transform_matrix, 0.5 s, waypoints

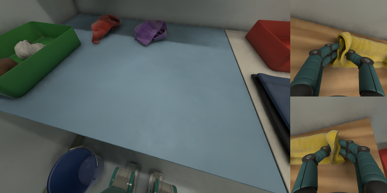R 765 -119 407, 70 19 -69, 0 -96 -27, 10, tips 0 -20 146, 12 7 146, -12 7 146. L 767 110 410, 69 -20 -69, 0 -96 28, 6, tips 0 17 146, 12 -6 147, -12 -6 147. Base. Head 14 57. Camera 176 17 248, 52 13 -84, 25 -97 0
right matrix: 0.716 -0.002 0.698 0.765 -0.187 -0.964 0.189 -0.119 0.673 -0.266 -0.690 0.407; gripper: 0.010; thumb: 0.000 -0.020 0.146; index: 0.012 0.007 0.146; middle: -0.012 0.007 0.146
left matrix: 0.720 -0.005 0.694 0.767 0.190 -0.961 -0.203 0.110 0.667 0.278 -0.691 0.410; gripper: 0.006; thumb: 0.000 0.017 0.146; index: 0.012 -0.006 0.147; middle: -0.012 -0.006 0.147
base: 0.000 0.000 0.000
head: 0.249 1.002

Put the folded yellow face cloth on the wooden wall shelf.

right matrix: 0.724 -0.001 0.690 0.773 -0.184 -0.964 0.192 -0.121 0.665 -0.266 -0.698 0.398; gripper: 0.000; thumb: 0.000 -0.011 0.143; index: 0.012 0.004 0.144; middle: -0.012 0.001 0.144
left matrix: 0.724 0.003 0.690 0.775 0.194 -0.960 -0.200 0.112 0.662 0.278 -0.696 0.399; gripper: 0.000; thumb: 0.000 0.008 0.143; index: 0.012 0.001 0.144; middle: -0.012 0.000 0.145
